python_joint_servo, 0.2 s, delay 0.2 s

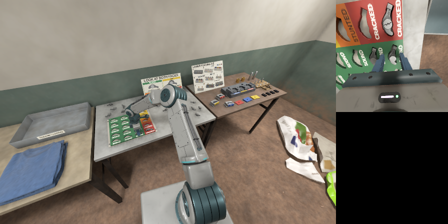R joints 3 60 39 86 -45 50 -45, 600 220 29, 0 1 -100, -99 -12 0, 42. Torso joints 539. Base. Camera 4 130 756, 71 -18 -68, -24 -97 0
arm.servo_j([0.045, 1.046, 0.683, 1.507, -0.779, 0.878, -0.786])
arm.gripper.move(0.042)
torso.move(0.539)
base.move(0.000, 0.000, 0.000)

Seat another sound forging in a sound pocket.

arm.servo_j([0.065, 0.981, 0.716, 1.516, -0.738, 0.931, -0.809])
